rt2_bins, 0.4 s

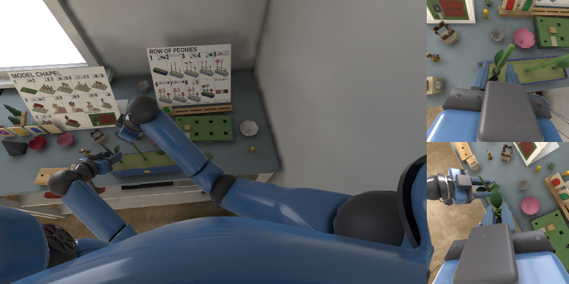R 451 267 271, 19 55 -81, 94 -33 0, 19. L 448 376 140, 71 -18 -68, -25 -97 0, 38. Base. Camera 95 -6 817, 49 -4 -87, -9 -100 0

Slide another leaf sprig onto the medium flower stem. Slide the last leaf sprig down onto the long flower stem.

0 128 128 128 128 128 128 254 128 128 128 128 128 128 152 128 128 128
